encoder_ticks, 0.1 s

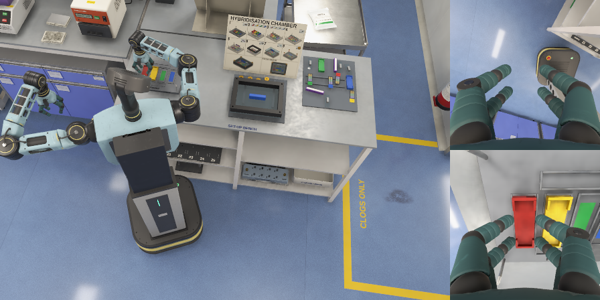R joints 81 18 -81 65 -100 93 -19, 570 -91 53, 0 0 -100, -42 -91 0, 29, tips 19 -23 131, 19 22 131, -19 22 131, -19 -22 131. L joints 117 94 -100 127 -81 105 -56, 339 370 161, 0 0 -100, 0 -100 0, 38, tips 19 27 131, 19 -27 131, -19 -27 131, -19 27 131. Torso joints 663. Base. Camera -875 -74 1660, 46 -16 -88, -29 -96 3
2975,2248,1129,2783,908,3101,1828,29,19,-23,131,19,22,131,-19,22,131,-19,-22,131,3385,3122,908,3498,1126,3241,1416,38,19,27,131,19,-27,131,-19,-27,131,-19,27,131,663,0,0,2048

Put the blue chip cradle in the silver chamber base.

3016,2245,1148,2783,930,3146,1830,29,19,-23,131,19,22,131,-19,22,131,-19,-23,130,3385,3122,908,3499,1126,3241,1416,37,19,27,131,19,-27,131,-19,-27,131,-19,28,131,663,0,0,2048
